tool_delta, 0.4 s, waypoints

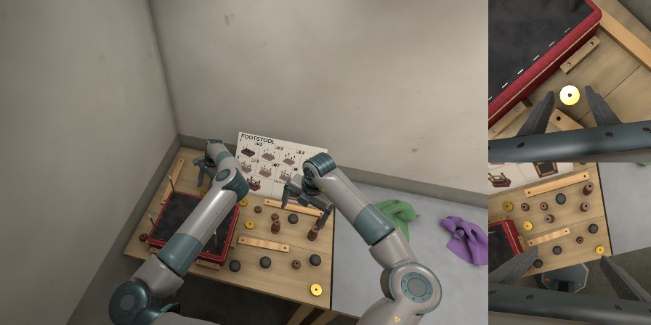R 221 840 473, 0 100 0, 80 0 -60, 128. L -168 1132 775, -24 95 -22, -67 0 74, 63. Base. Camera 1176, 2 76 64, 100 -3 0

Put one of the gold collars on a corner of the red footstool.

R500500500500500500500 L492499525499500500500 B500500500
